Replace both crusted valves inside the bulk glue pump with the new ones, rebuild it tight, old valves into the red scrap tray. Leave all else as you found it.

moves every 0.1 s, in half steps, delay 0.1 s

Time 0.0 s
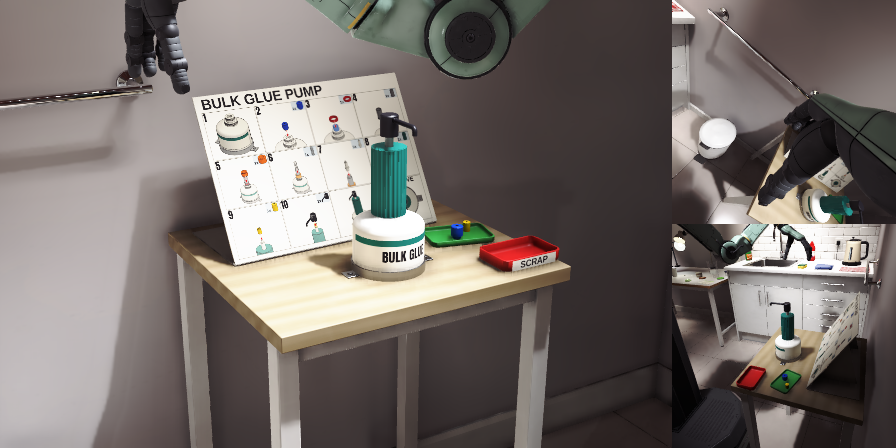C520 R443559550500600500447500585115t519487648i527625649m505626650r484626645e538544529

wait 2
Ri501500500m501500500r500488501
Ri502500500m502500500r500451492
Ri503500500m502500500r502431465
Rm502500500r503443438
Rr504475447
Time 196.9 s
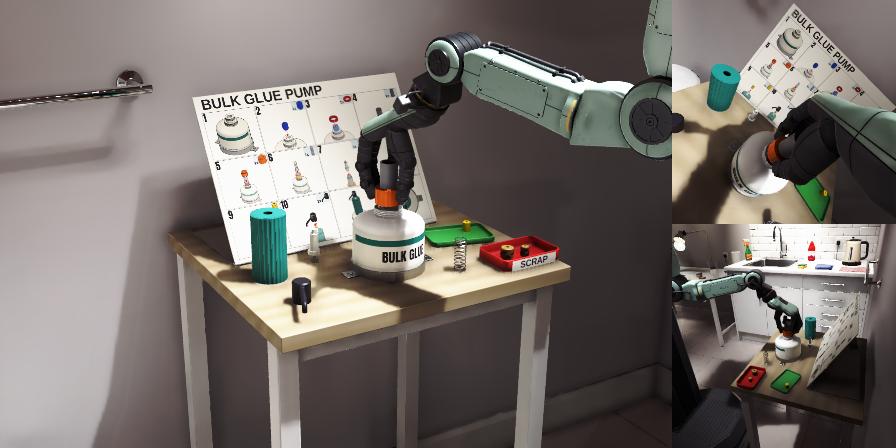C520 R520621615499600500436500577033t515527648i533577650m508581650r487551567e604571534

R500500502500486498500m500501500
Rt498500500
Ri499500500m500501500
Rt499498499i500503500m500503500
Rt501495499i499509499m500507500r500499504
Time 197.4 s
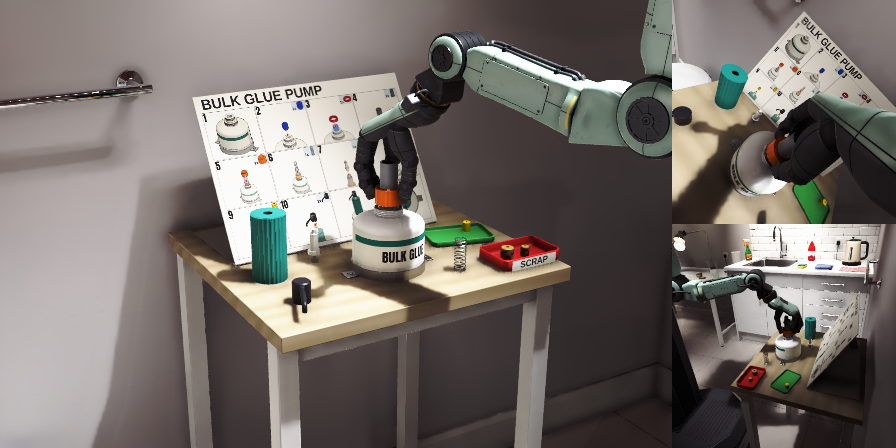C520 R520621615500600500428500570038t514524649i533580650m507583650r487551567e603571535

Rt504493500i499515499m501509500r500498506
R500502498t505496501i498510500m501506500r500499507
R501502498t504500501i499504500r500499507
Rt502502500i499499500r500499506
Rt501502500r500499504
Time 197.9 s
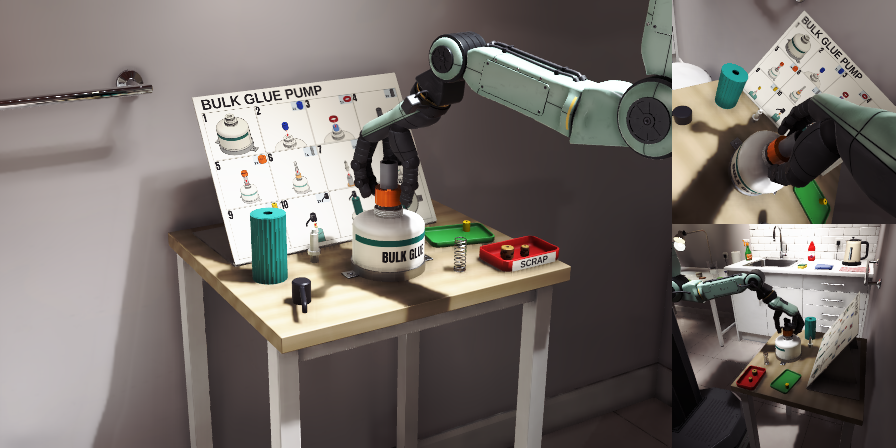C520 R520621615500600500429501570055t518518649i531593650m508592650r487550575e603571535

hold
Rr500500501
R500494500500508500500
R500486500500520500500
R500474500500524500500
R500458500500520500500
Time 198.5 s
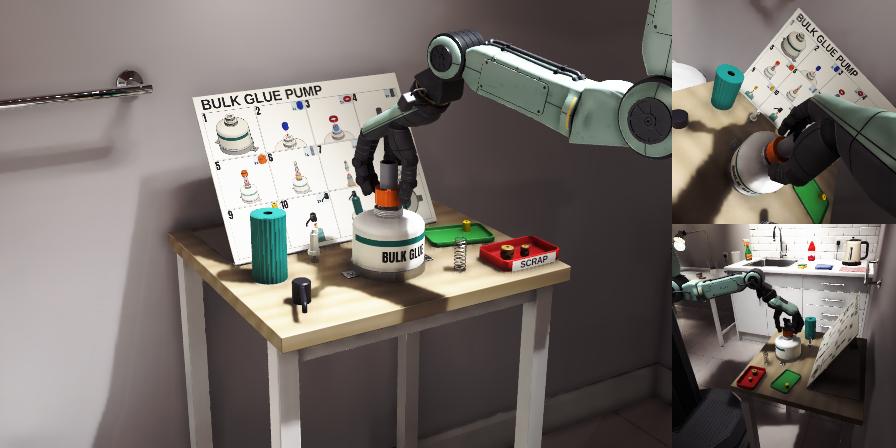C520 R520620615500600500434500575053t519520649i531592650m508592650r487549579e603571535

R498446500502520500500
R500438500502524500500
R512438497500528500500
R531444494502530501500
R555462490502530501500t501503500i500497500m500496500
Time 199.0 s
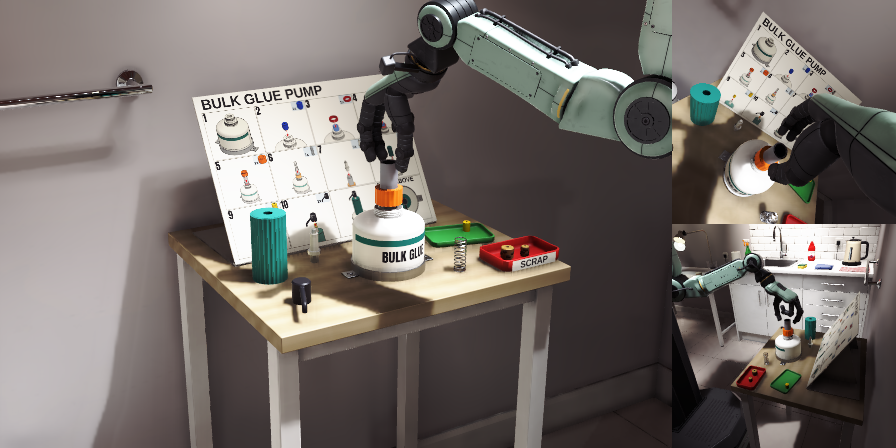C520 R521606615500600501450499587053t519520649i531592650m508592650r487549579e602571535

R577488486500532500500t501507500i500494500m500493500
R583516485501534498500t500510500i500491500
R579540486501536498500t500504500i500496500m500495500
R563554490502536500500t500503500i500496500m500495500
R546560492502534500500i500499500m500499500
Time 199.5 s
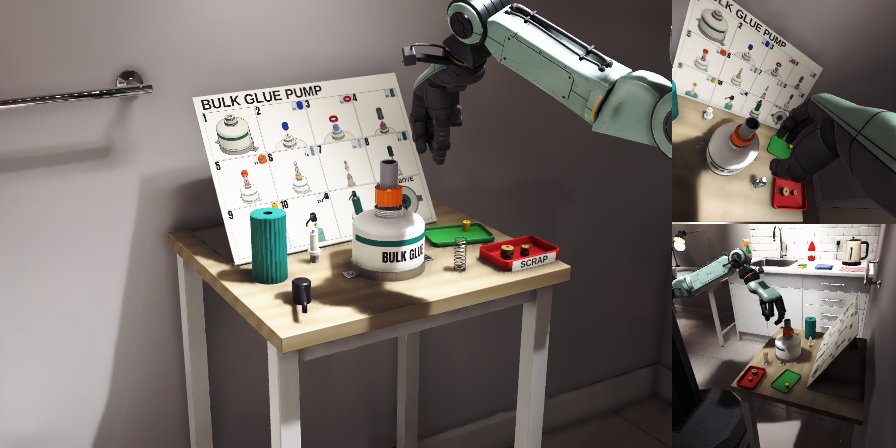C520 R541604612499600503484497599037t519528649i531584650m508585650r487549579e612571526

R531562494501534498500t501511498i499495499m500495498r500500498
R526564495503534497500t500502500i500499500m500499500r500500501
R519568495502530500500t500504499i500498500m500497499r500499500
R514572497502522500500t501511497i500494499m499493498r500500498
R508566498502512500500t500499500i500501500m500500501r500500501
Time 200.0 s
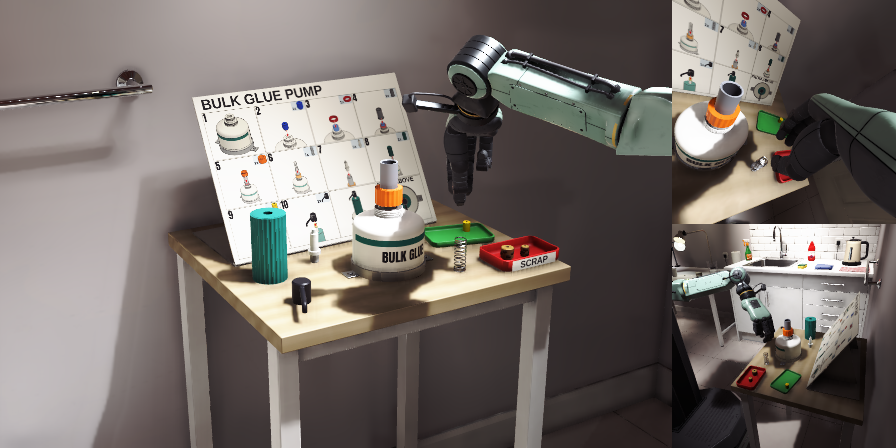C520 R550621610501600505516495599028t520534648i530581649m508580649r487548579e616571523

R502550500500504500500t499494502i500502501r500500501
R502530500
Rm500502500
R500500500500498500500t500499500
hold
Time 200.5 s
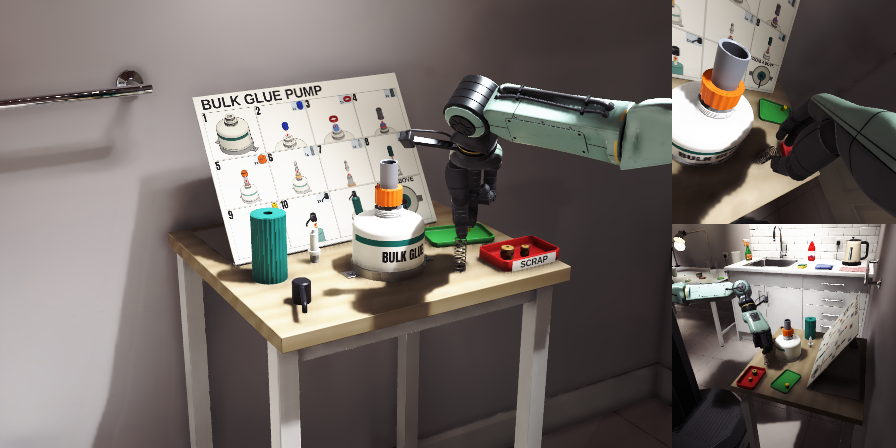C520 R551633610501600505522495598030t519532649i530581650m508580650r487548580e616571524

R500500500
hold
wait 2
R499514502
R497528505500498500500t500502500i500498500m500498500
R499530502t500506500i500494500m500495500
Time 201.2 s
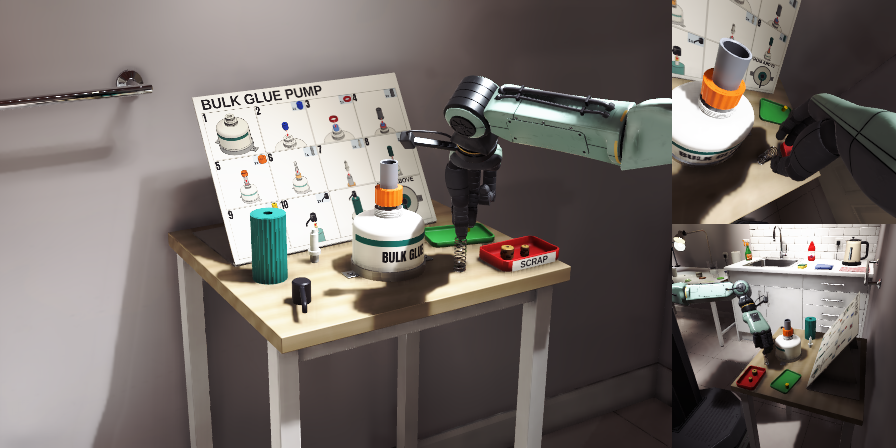C520 R551634610501600505521495598030t519531649i530581650m508581650r487548580e616571524

R500526500500498500500
R500516500t500505500i500494500m500495500
Rt500504500i500494500m500495500
Rt500504500i500494500m500495500
Rt500499500i500499500m500495500
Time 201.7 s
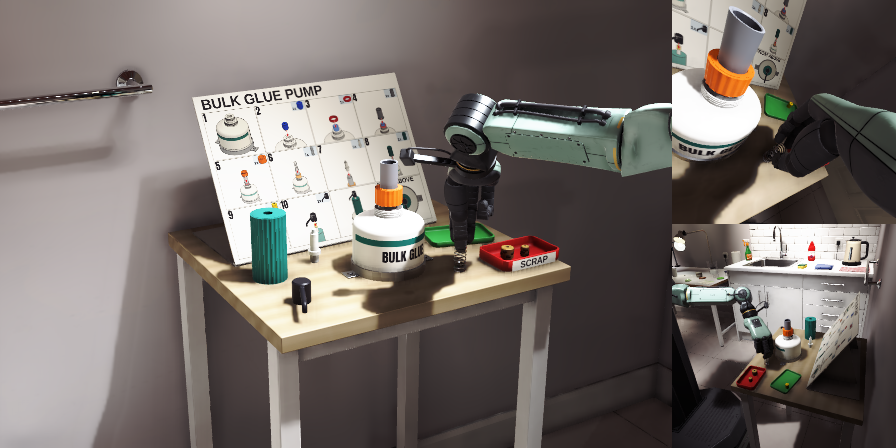C520 R551640611501600505519495598017t519538649i531573650m508574650r487548580e615571524

Ri500500499m500495500
Rt501502499i500498499m500499500
Rt501509498i500495499m500500499r500500499
Rt501512497i499493498m500498498r500500496
Ri499494498
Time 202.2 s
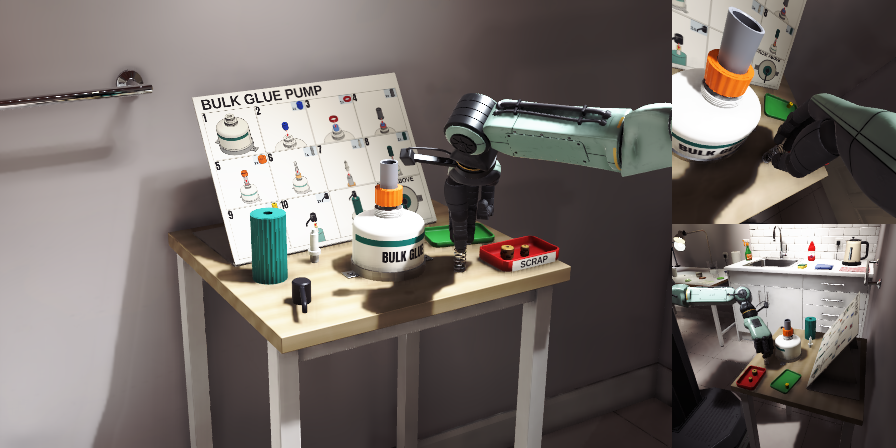C520 R551640611501600505519495598014t519538649i531571650m508570650r487548579e615571524

Rt501509498i499494498r500500496
Rr500500497
Rr500500497
Rm500496499r500501497
hold
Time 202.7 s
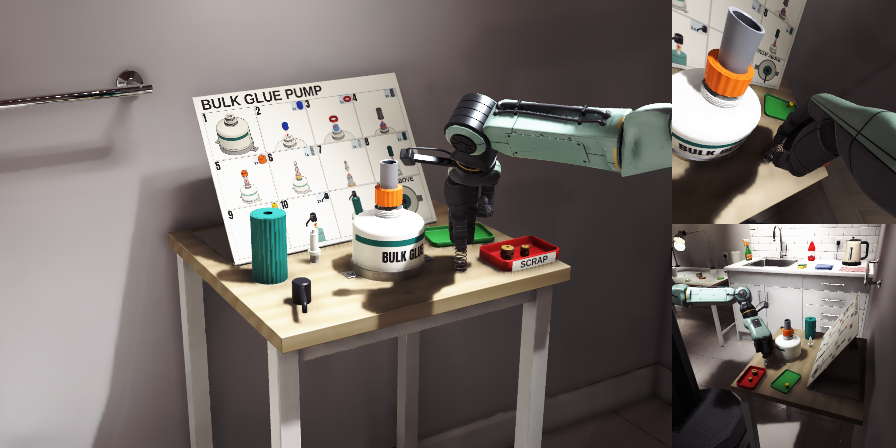C520 R551640611501600505519495598012t519539649i532571650m508570649r487548573e615571524

R500496500t501510497i498493498r500501497
R500480500r500501497
R500462500m499496498
R498438500r500501498
R496420501500496500500t501511497r500502499
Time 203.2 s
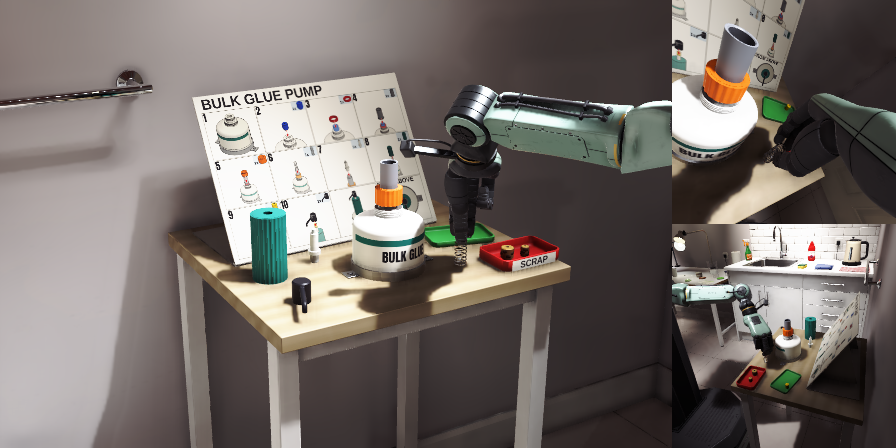C520 R551637611501600505519495598012t519539649i531571650m508570650r487550569e616571524

R492412502500486500500
R488412501500478500500t502512497i499492498m500496498
R484416502500474498500
R478416504500472498500
R467412507500474500500t501512497
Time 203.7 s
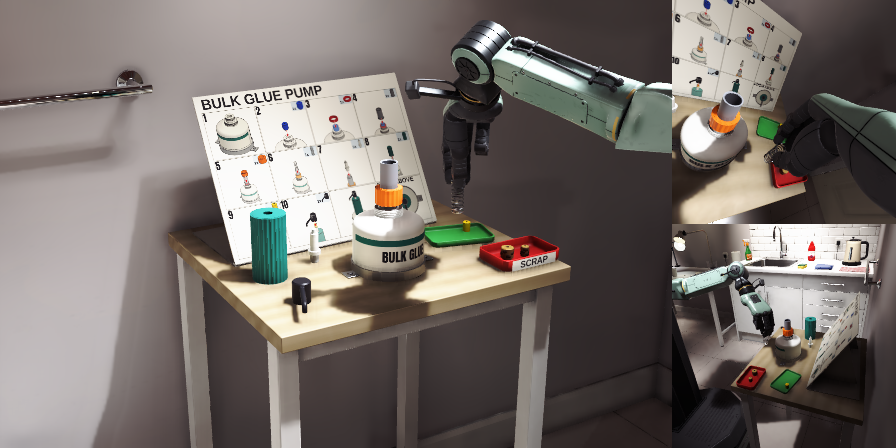C520 R548612611500600506504494600011t519539649i532570651m508570649r487552568e616571523

R454410508500478500500
R440420509500478500500
R427434513500480500500
R419462515498482500500
R421494512498482500500
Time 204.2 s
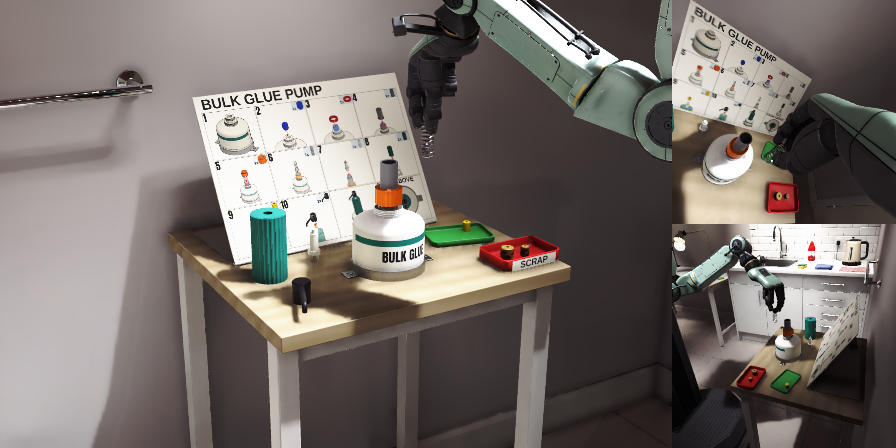C520 R534589613499600506482494598011t519540649i532570651m508570649r487552568e605571533

R446516508500486500500
R474526505500492502500
R492518502500496502500
R500506500
hold
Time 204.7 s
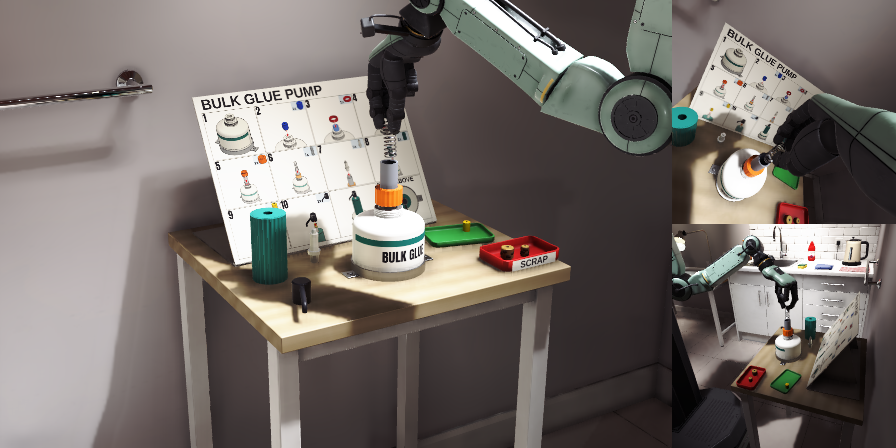C520 R521591615499600505471495596011t519540649i532570651m508570649r487552568e598571538

hold
Rt502512497i498492497
hold
hold
R498504499
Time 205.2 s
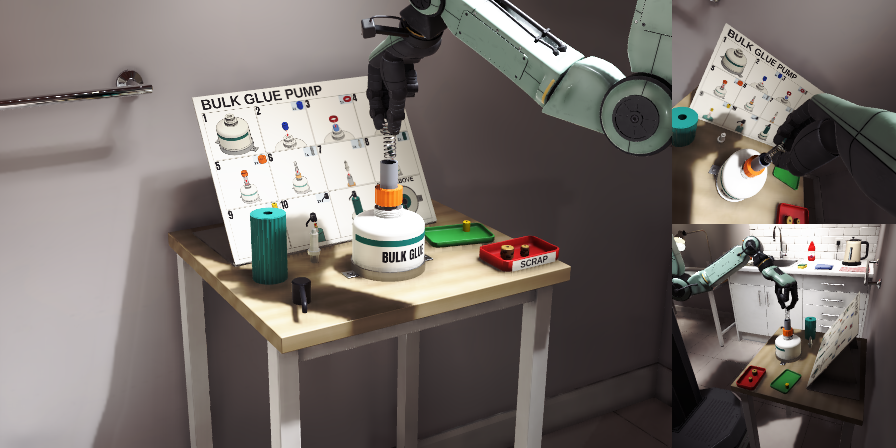C520 R521592615499600506471494596011t519539649i531570650m508570649r487552568e598571538

R495510497
R498514499
R500514500
hold
hold
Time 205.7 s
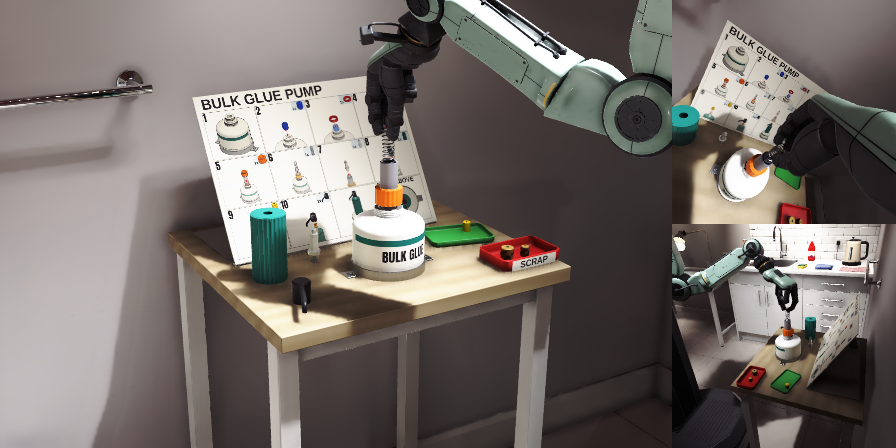C520 R520594615499600506471494596011t519539649i531570650m508570649r487552568e599571537

R500500500
hold
R500504500
R500514500
R502528500
R502534500i498491497m500497499
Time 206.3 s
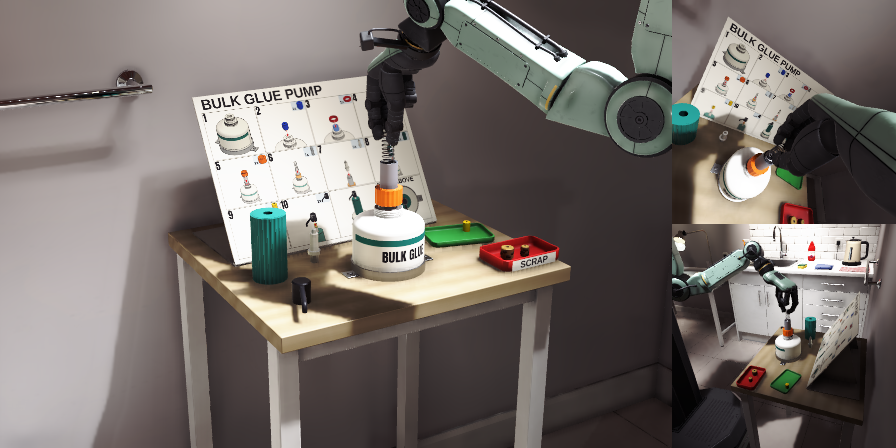C520 R520597615499600506471494596011t519539649i531570650m508570649r487552568e599571537

R500534502
R500526502
R500516500
R500508500
hold
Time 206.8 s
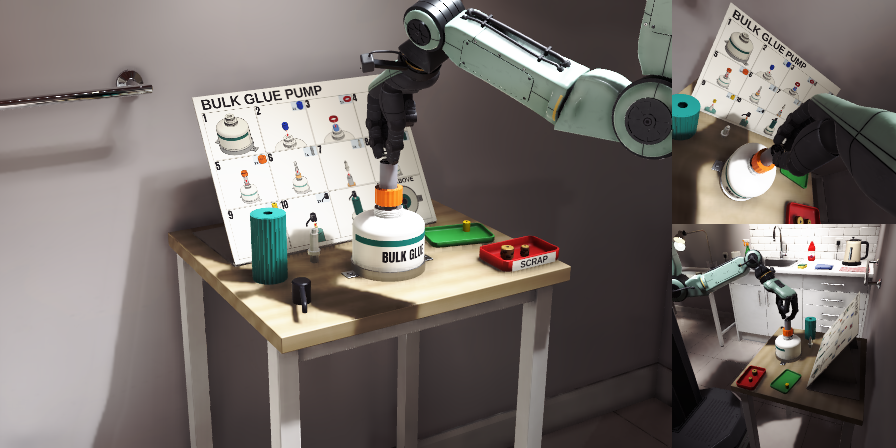C520 R521604615499600506471494596011t519539649i531570650m508570650r487552568e601571535

hold
R500500498500498500500t502509498i498493498m500497499
Rt501503499i499498499m500499499
R500500500500498500500t500499500i500501500m500501500
hold
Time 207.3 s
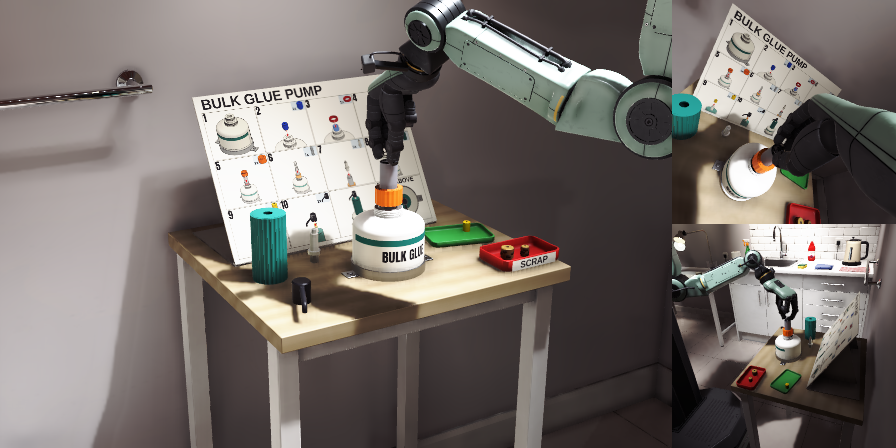C520 R521604615499600506470494595013t519538649i531571650m508570649r487552568e601571535

Rm500501500
Rt500499500i500501500m500501500
Rt500497500i500503500m500504500
R500492500t500493499i500509499m500508500r500498503
R500484500500502500500i500509499m500509500r500499506
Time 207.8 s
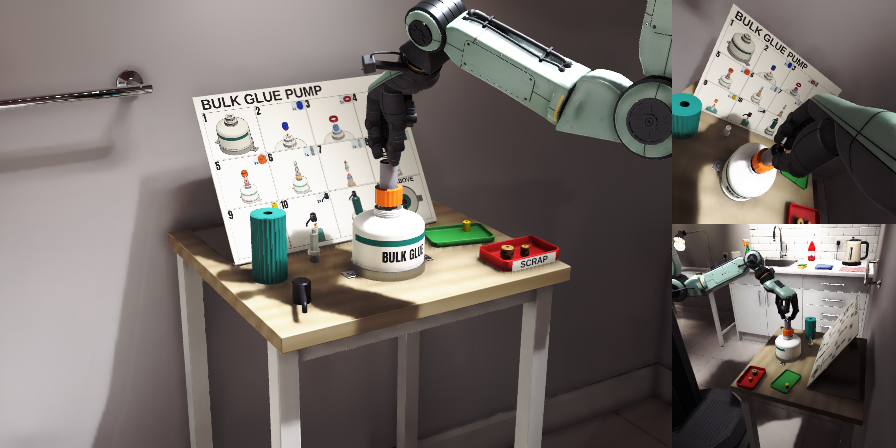C520 R521604615499600506470494595019t519536649i531574650m508574650r487552568e602571535

R492474502t501496500m500506500r500499506
R481468505500498500500t501502500i499499500m500499500r500499506
R459488508500496500500m500498500r500498505
R438518514500496500500r500498505
R428544516500494500500r500499503
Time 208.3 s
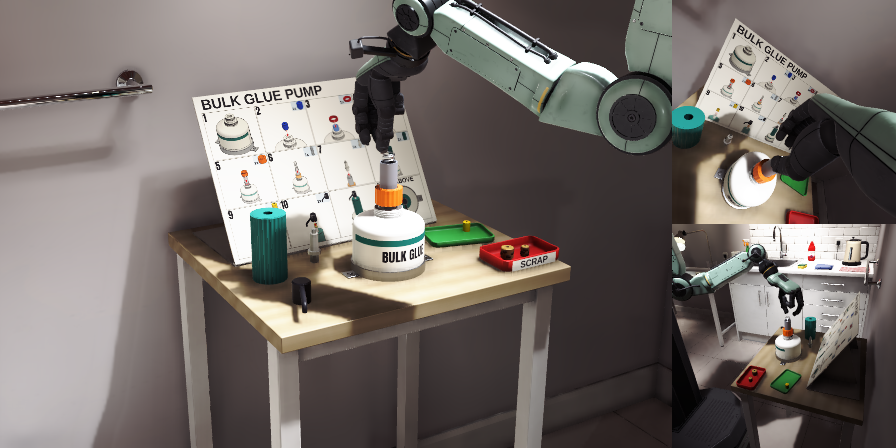C520 R514599616498600506469494595026t519533648i530579650m508579650r487549577e597571538

R428562516500494502500
R432574515500494502500
R437580512502494501500
R449582509502494501500
R461580508500494502500
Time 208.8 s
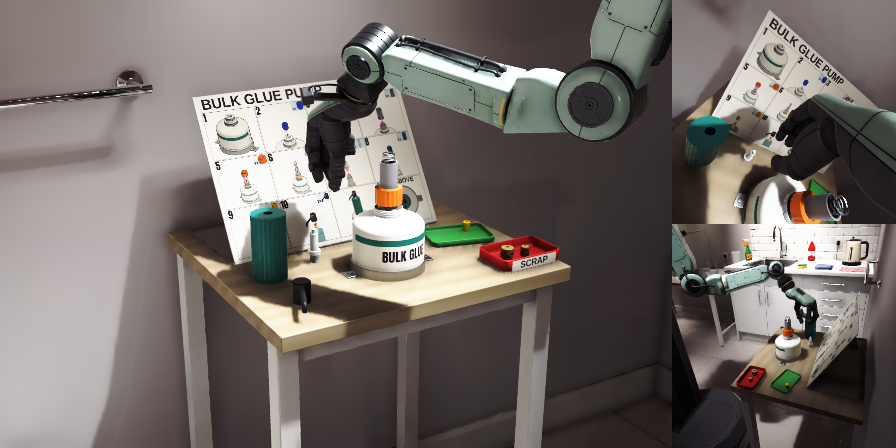C520 R495618621499600506463494593026t520534648i530578650m508579650r487548580e585568545

R475564506501494504500
R488546503
R498526500
hold
hold
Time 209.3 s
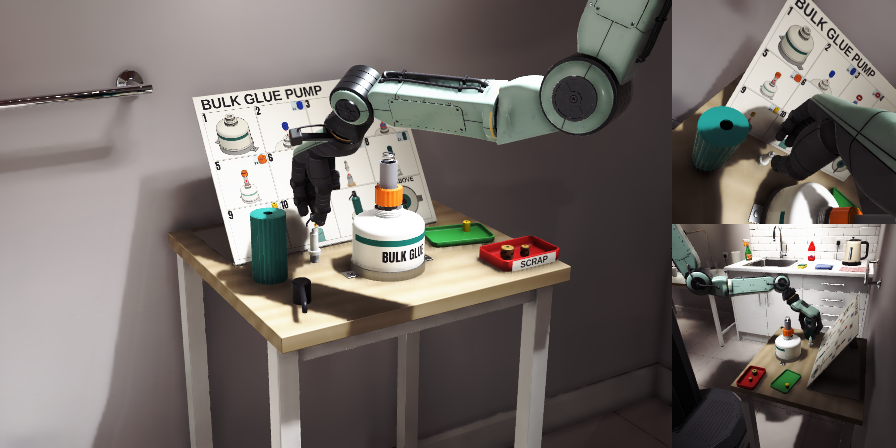C520 R490632622497600506461493592026t520534648i530578650m508579650r487548580e580566547

hold
hold
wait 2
R500522500
R500546502m500499500
R500550502t500504500i500496500m500496500
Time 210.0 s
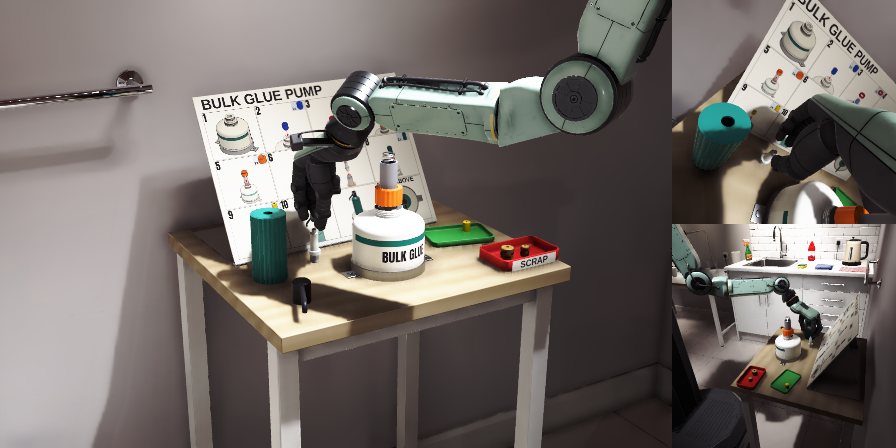C520 R490633622497600506461493592026t520534648i530578650m508579650r487548580e580566547

R500540500500498500500m500496500
R500522500i500496500m500496500
R500506500t500503500i500496500m500496500
Rt500503500i500496500m500496500
Rt500503500i500496500m500496500
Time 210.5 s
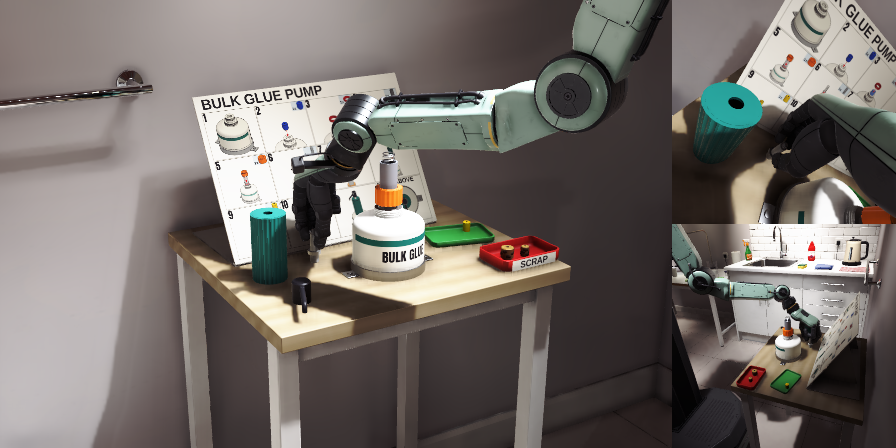C520 R490642622497600506460493591016t520538648i530573650m508573650r487548580e579566548

Rt500503500i500496500m500496500
Rt500503500i500496500m500496500
Rt500504500i500495500m500495500
Rt500499500i500501500m500495500
Ri500501500m500495500
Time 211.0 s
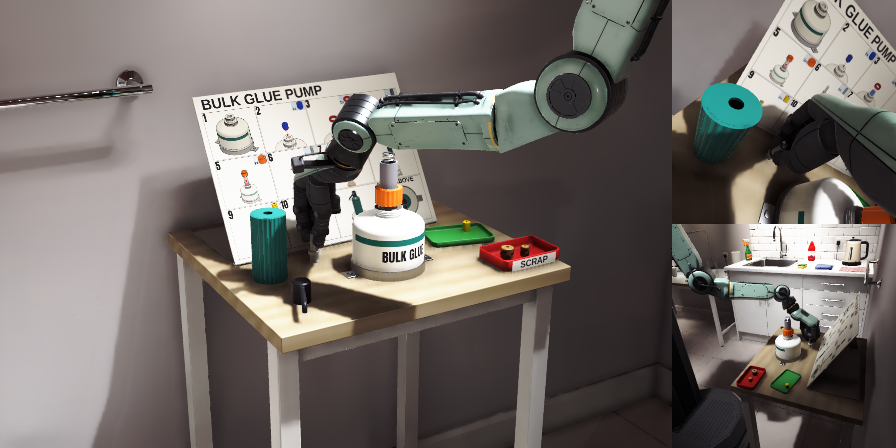C520 R490642622497600506460493591006t520542649i531568650m508566650r487548580e579566548

Rt500504499i500497499m500500499
Rt500509498i499494499m500499498r500501497
Rt500507499i499496499m500500499r500500496
Ri499496499m500498499
Rt501506498i499495498m500497499r500500497
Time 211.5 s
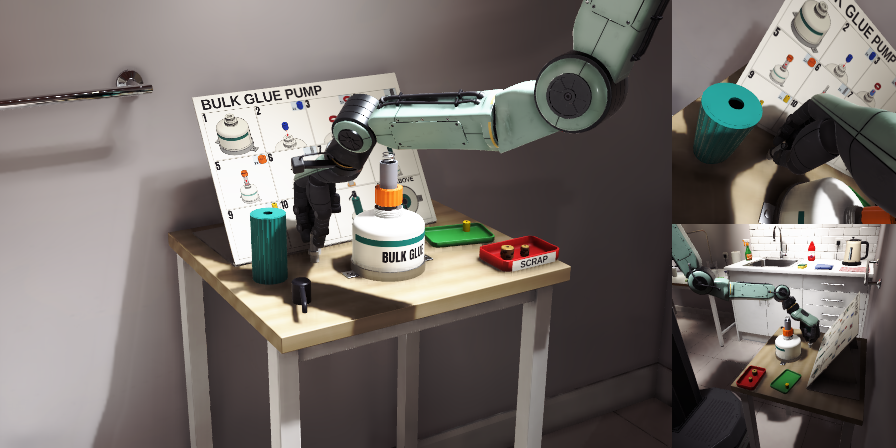C520 R490642622497600506460493591004t519543649i531567650m508565649r487549576e579566548

R500498500t501507498r500500497
R500482500t501509498i499494498m500497499r500500497
R500462500500496500500r500501497
R504440499500492500500i499494498r500501497
R508422498500488500500t502509497m500496498r500501497
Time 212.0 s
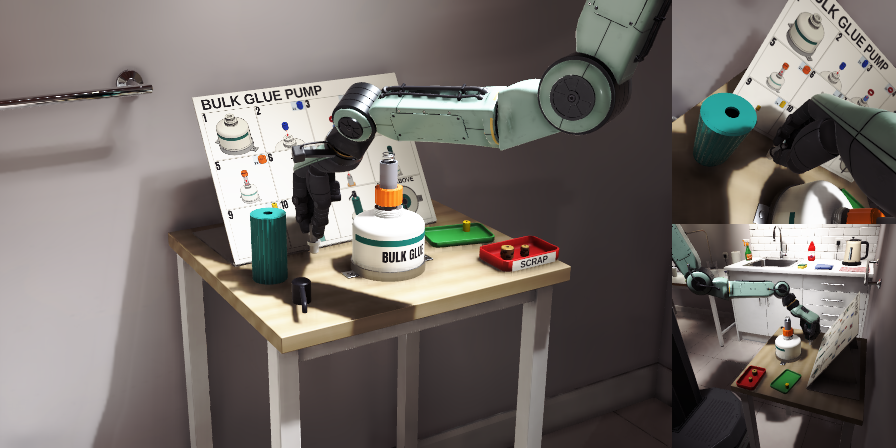C520 R490636622497600506458493590003t519543649i531567650m508564649r487549572e580566548

R514408497500486498500i498493498r500501497
R520400497500484498500t502511497
R530402494500484500500i498492497m499496498r500501498
R537404493500484500500r499501499
R545408491500484498500t502511496
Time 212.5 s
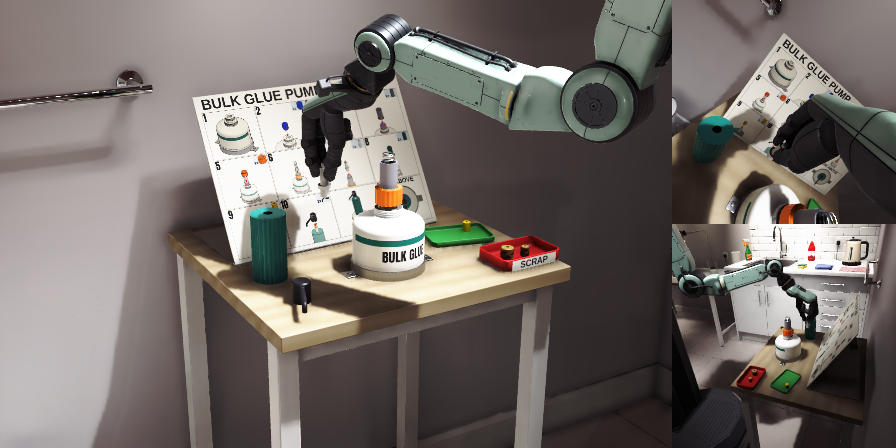C520 R496610621496600506446492584003t520543649i531567650m508564649r487551568e587568545

R553412490500484498500
R561418488498484499500
R567426487498484499500
R569444486500484498500
R564462486500486498500
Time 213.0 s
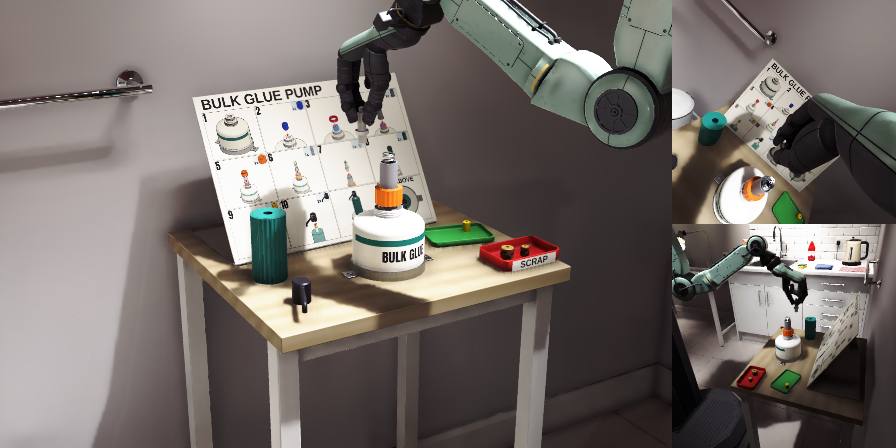C520 R512587617495600506433492574002t520543648i531567650m508563649r486551567e594570542

R547490490498492499500
R526512495498496499500
R512514499
hold
Rm500498499
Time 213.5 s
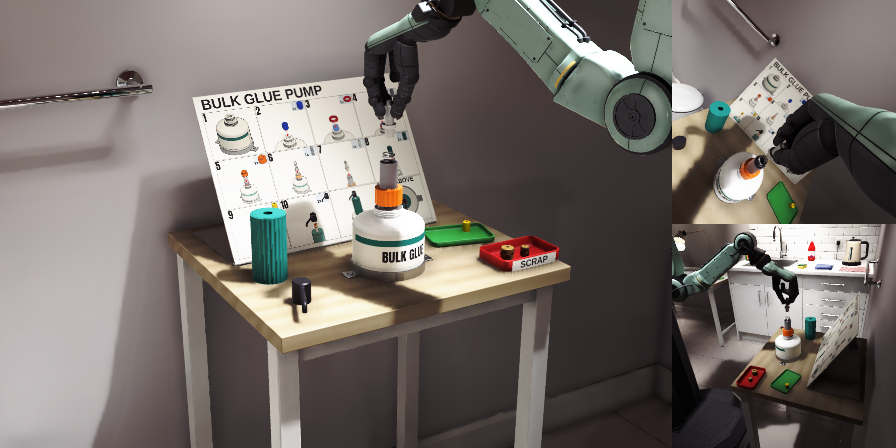C520 R521586615495600505429493570002t520543648i531567650m508563649r486551567e600571539

hold
hold
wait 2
R498514500
R498526500
R500530500500498502500
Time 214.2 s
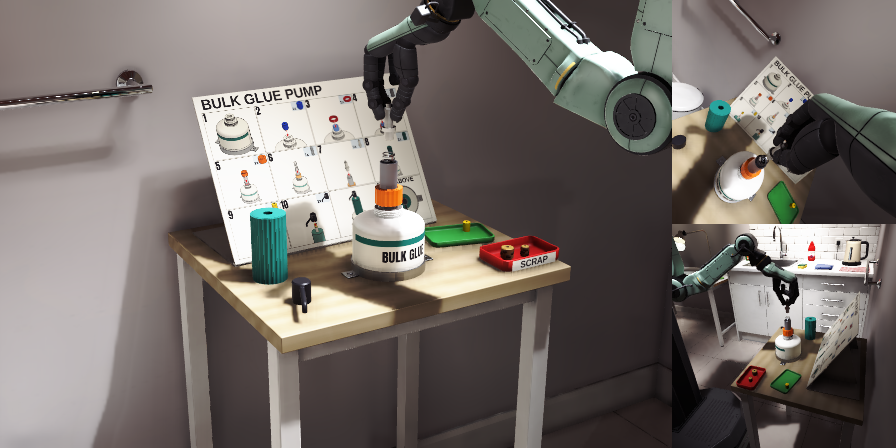C520 R521588615496600505429494570003t520544648i531567650m508563649r486551567e600571538

R500526500
R500524500
R500522500
R502518500
R502514500
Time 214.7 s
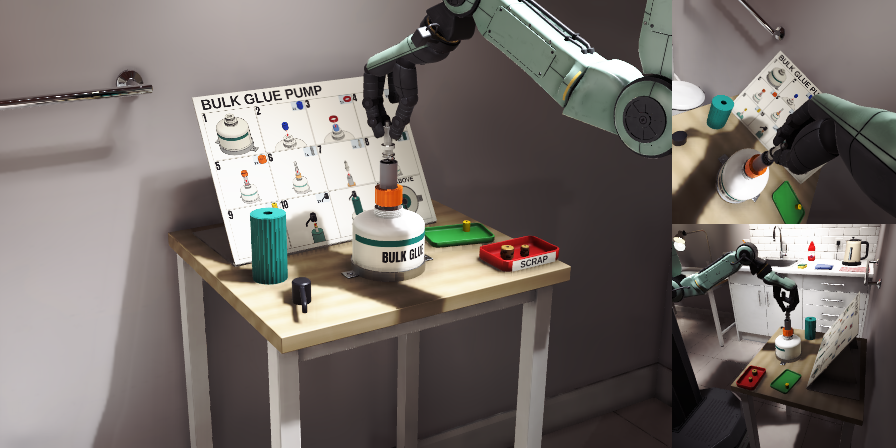C520 R521594615495600505428493570003t520544648i531567650m508563649r486551567e602571536

R500510498
hold
R500500500
hold
Rt502508498i499493498m500499500
R500500500500502500500t501503499i500498499
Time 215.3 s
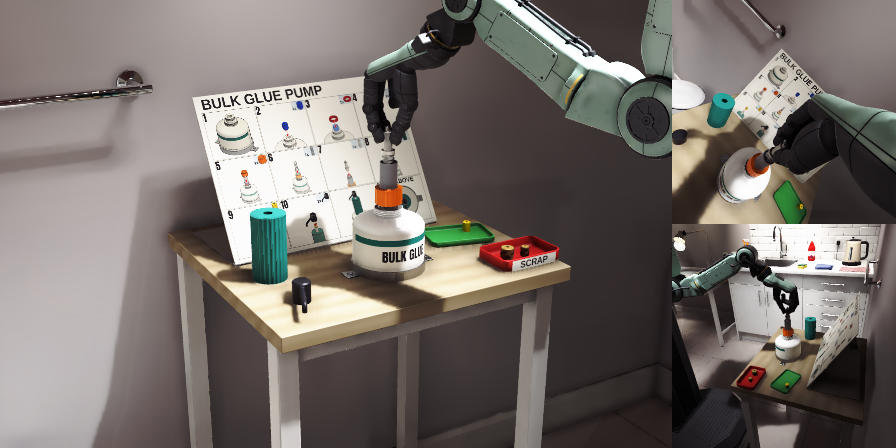C520 R521597615495600505428493570003t520544648i531567650m508564649r486551567e603571535

R500500500500504500500t500499500i500501500m500501500
R500500500
Rt500499500i499501500m500501500
Rm500501500
Rt500497500i500503500m500504500
R500498500t500494500i500508499m500511500r500499503
